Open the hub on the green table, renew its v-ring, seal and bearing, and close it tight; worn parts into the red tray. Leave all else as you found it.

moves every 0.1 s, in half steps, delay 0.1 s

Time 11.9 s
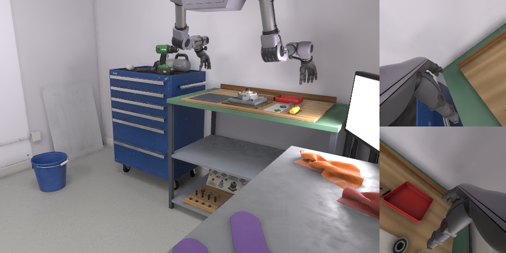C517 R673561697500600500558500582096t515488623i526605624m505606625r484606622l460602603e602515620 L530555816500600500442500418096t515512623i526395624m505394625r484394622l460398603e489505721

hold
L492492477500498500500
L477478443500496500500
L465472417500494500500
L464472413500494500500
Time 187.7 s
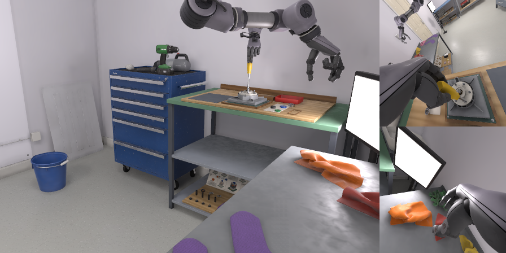C517 R614530503500600500600500499053t515513624i524581625m505581626r489540566l473538559e509479490 L594533717499600501520499598021t515475624i522439625m505438625r488457555l472460551e542467692

L498506504498500504500
L499508502
L499508502
hold
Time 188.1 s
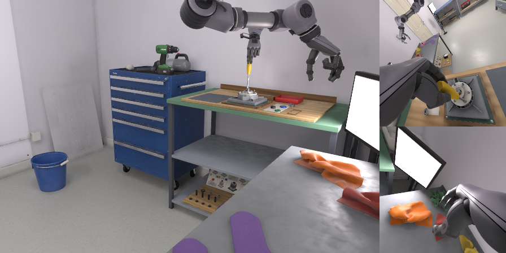C517 R614530503500600500600500499053t515513624i524581625m505581626r489540566l473538559e509479490 L594534717497600500520500598021t515475624i522439625m505438625r488457555l472460551e544466692

hold
hold
L499498497
L499494497
hold
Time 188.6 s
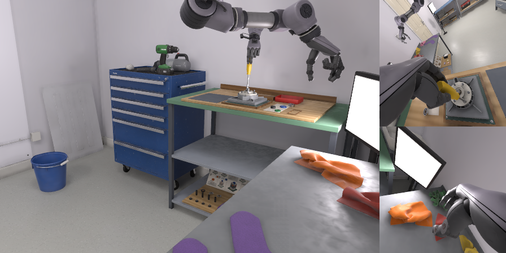C517 R614530503500600500600500499053t515513624i524581625m505581626r489540566l473538559e509479490 L593534717497600501520500598021t515475624i522439625m505438625r488457555l472460551e544466692

L502496501
L503498499
hold
hold
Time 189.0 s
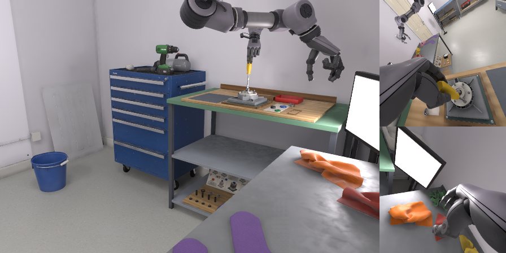C517 R614530503500600500600500499053t515513624i524581625m505581626r489540566l473538559e509479490 L594534717497600501520500598021t515475624i522439625m505438625r488457555l472460551e544466692

L500500500
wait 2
L502502501
L503504499498500499500
L501506498
L499508497501492498500
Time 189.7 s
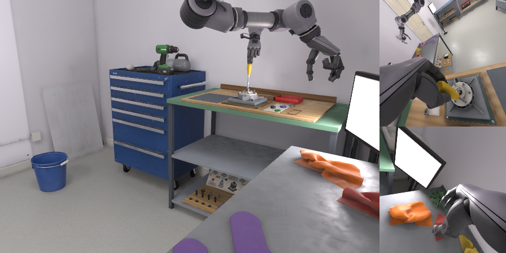C517 R614530503500600500600500499053t515513624i524581625m505581626r489540566l473538559e509479490 L594534717498600500520501598021t515475624i522439625m505438625r488457555l472460551e545466692

L498508499503450499500
L498508499500406500500
L494508499498384499500
L496508498498376499500
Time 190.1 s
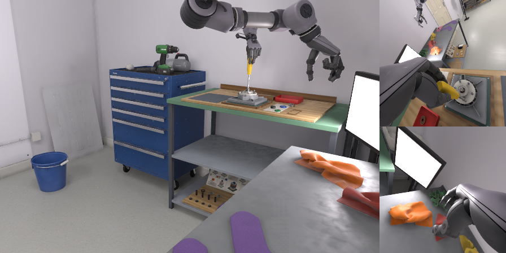C517 R614530503500600500600500499053t515513624i524581625m505581626r489540566l473538559e509479490 L595535717498600500476499597021t515475624i522439625m505438625r488457555l472460551e533469695

L495508498498376499500
L496508498499382497500
L495508496499386497500
L495508496499392497500
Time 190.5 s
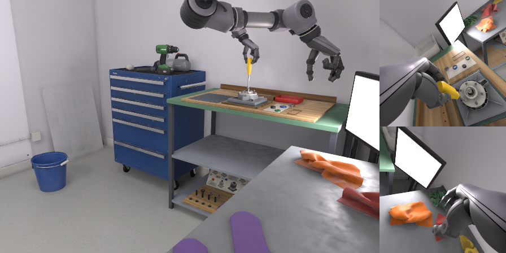C517 R614530503500600500600500499053t515513624i524581625m505581626r489540566l473538559e509479490 L595534717498600499410499543021t515475624i522439625m505438625r488457555l472460551e504470701

L497508497501394498500
L497508497501394498500
L497508497501390498500
L496508498502384501500
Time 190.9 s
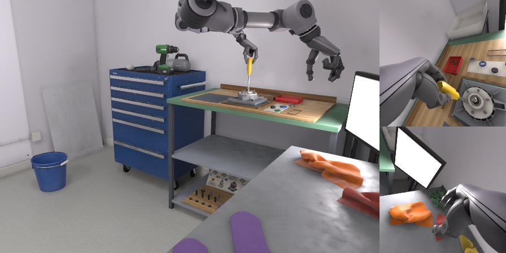C517 R614530503500600500600500499053t515513624i524581625m505581626r489540566l473538559e509479490 L595534717501600498405500467021t515475624i522439625m505438625r488457555l472460551e493478690

L496508498502380501500
L496508498502374501500
L496508498501378503500
L499508497501378503500
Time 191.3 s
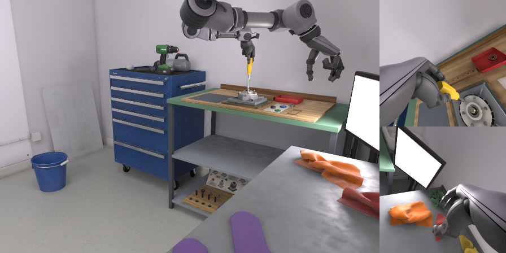C517 R614530503500600500600500499053t515513624i524581625m505581626r489540566l473538559e509480490 L594534717503600499465500406021t515475624i522439625m505438625r488457555l472460551e504488670

L497508497501378503500
L497508497501376503500
L495506496501394503500
L495506496500442504500
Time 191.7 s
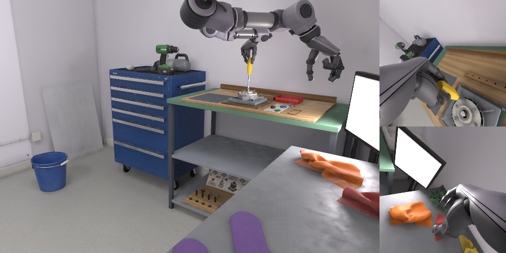C517 R614530503500600500600500499053t515513624i524581625m505581626r489540566l473538559e509480490 L595534718503600501549500413021t515475624i522439625m505438625r488457555l472460551e527487663

L495506498498480504500
L496506498499496502500
hold
L499504497
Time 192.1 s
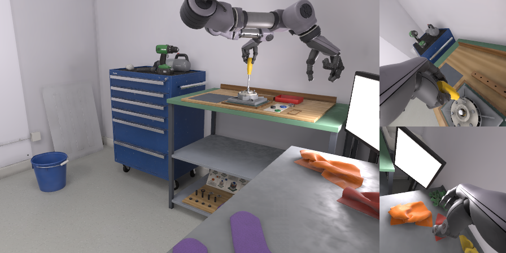C517 R614530503500600500600500499053t515513624i524581625m505581626r489540566l473538559e509480490 L594534717502600502563500422021t515474624i522439625m505438625r488457555l472460551e534485663

L498498499
L498494499500518500500
L500496500500564500500
L498500499500602500500
